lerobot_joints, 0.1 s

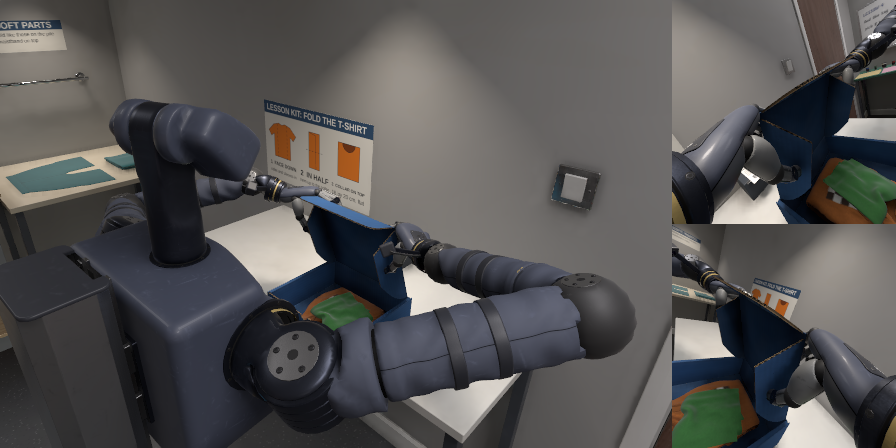R joints 114 47 -123 117 -18 -7 137, 528 -22 1043, 17 61 -78, 64 53 56, 63, tips 15 8 124, 21 86 125, 4 86 125, -13 87 122, -27 87 110. L joints 58 68 -53 107 -54 37 151, 535 179 1046, 13 -63 -77, -61 56 -56, 64, tips 15 -7 124, 21 -86 125, 4 -86 125, -13 -87 122, -27 -88 110. Torso joints 646. Base. Camera -213 -516 1549, 67 59 -44, 67 -75 1
{"right_j1.pos": 114.4, "right_j2.pos": 47.4, "right_j3.pos": -122.9, "right_j4.pos": 117.0, "right_j5.pos": -18.3, "right_j6.pos": -7.1, "right_j7.pos": 137.1, "right_grip.pos": 66, "right_thumb_x.pos": 15.2, "right_thumb_y.pos": 7.7, "right_thumb_z.pos": 124.4, "right_index_x.pos": 20.7, "right_index_y.pos": 85.8, "right_index_z.pos": 125.5, "right_middle_x.pos": 4.0, "right_middle_y.pos": 86.3, "right_middle_z.pos": 125.3, "right_ring_x.pos": -12.6, "right_ring_y.pos": 86.7, "right_ring_z.pos": 121.8, "right_little_x.pos": -27.2, "right_little_y.pos": 87.2, "right_little_z.pos": 109.8, "left_j1.pos": 57.7, "left_j2.pos": 67.8, "left_j3.pos": -52.8, "left_j4.pos": 106.8, "left_j5.pos": -53.7, "left_j6.pos": 36.6, "left_j7.pos": 151.4, "left_grip.pos": 67, "left_thumb_x.pos": 15.0, "left_thumb_y.pos": -7.3, "left_thumb_z.pos": 124.2, "left_index_x.pos": 21.2, "left_index_y.pos": -86.1, "left_index_z.pos": 124.8, "left_middle_x.pos": 4.2, "left_middle_y.pos": -86.3, "left_middle_z.pos": 125.0, "left_ring_x.pos": -12.7, "left_ring_y.pos": -86.7, "left_ring_z.pos": 121.8, "left_little_x.pos": -27.2, "left_little_y.pos": -87.8, "left_little_z.pos": 109.6, "t1.pos": 646.2, "forward.pos": 0.0, "left.pos": 0.0, "turn_left.pos": 0.0}

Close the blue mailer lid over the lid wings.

{"right_j1.pos": 113.2, "right_j2.pos": 47.9, "right_j3.pos": -122.3, "right_j4.pos": 118.2, "right_j5.pos": -19.5, "right_j6.pos": -9.0, "right_j7.pos": 135.9, "right_grip.pos": 64, "right_thumb_x.pos": 16.0, "right_thumb_y.pos": 10.1, "right_thumb_z.pos": 124.6, "right_index_x.pos": 21.0, "right_index_y.pos": 86.2, "right_index_z.pos": 125.5, "right_middle_x.pos": 4.7, "right_middle_y.pos": 86.0, "right_middle_z.pos": 125.3, "right_ring_x.pos": -12.6, "right_ring_y.pos": 86.0, "right_ring_z.pos": 121.8, "right_little_x.pos": -27.6, "right_little_y.pos": 90.1, "right_little_z.pos": 108.6, "left_j1.pos": 55.4, "left_j2.pos": 68.5, "left_j3.pos": -51.9, "left_j4.pos": 108.1, "left_j5.pos": -52.4, "left_j6.pos": 34.5, "left_j7.pos": 148.4, "left_grip.pos": 64, "left_thumb_x.pos": 15.1, "left_thumb_y.pos": -9.2, "left_thumb_z.pos": 124.3, "left_index_x.pos": 20.2, "left_index_y.pos": -86.0, "left_index_z.pos": 125.8, "left_middle_x.pos": 4.2, "left_middle_y.pos": -86.1, "left_middle_z.pos": 125.0, "left_ring_x.pos": -12.7, "left_ring_y.pos": -86.1, "left_ring_z.pos": 121.8, "left_little_x.pos": -28.0, "left_little_y.pos": -90.7, "left_little_z.pos": 108.3, "t1.pos": 646.0, "forward.pos": 0.0, "left.pos": 0.0, "turn_left.pos": 0.0}
